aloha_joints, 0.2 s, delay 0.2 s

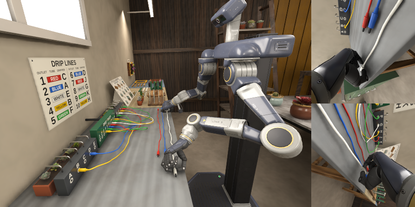R joints 87 37 -130 121 -25 -95 33, 366 -287 25, 0 -65 -76, 100 0 0, 2, tips 18 36 106, 19 60 107, 6 45 63, -10 43 55, -22 42 50. L joints 92 51 -131 117 -17 -82 42, 371 357 1, -1 66 -75, -100 -3 0, 8, tips 17 -30 106, 18 -64 107, 6 -43 74, -10 -40 66, -22 -39 59. Torso joints 561. Base. Camera 424 846 458, 3 -95 -30, -100 -2 -4
[1.597, 0.890, -2.289, 2.038, -0.302, -1.436, 0.726, 0.09, 0.017, -0.030, 0.106, 0.018, -0.064, 0.107, 0.006, -0.043, 0.074, -0.010, -0.040, 0.066, -0.022, -0.039, 0.059, 1.520, 0.648, -2.265, 2.114, -0.443, -1.654, 0.568, 0.02, 0.018, 0.036, 0.106, 0.019, 0.060, 0.107, 0.006, 0.045, 0.063, -0.010, 0.043, 0.055, -0.022, 0.042, 0.050, 0.561, 0.000, 0.000, 0.000]

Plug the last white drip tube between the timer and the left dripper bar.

[1.596, 0.888, -2.295, 2.027, -0.304, -1.431, 0.731, 0.03, 0.018, -0.034, 0.107, 0.018, -0.060, 0.108, 0.006, -0.043, 0.074, -0.010, -0.040, 0.065, -0.021, -0.039, 0.059, 1.518, 0.646, -2.261, 2.113, -0.442, -1.653, 0.565, 0.00, 0.019, 0.040, 0.104, 0.019, 0.055, 0.105, 0.006, 0.045, 0.063, -0.010, 0.044, 0.055, -0.021, 0.041, 0.051, 0.560, 0.000, 0.000, 0.000]
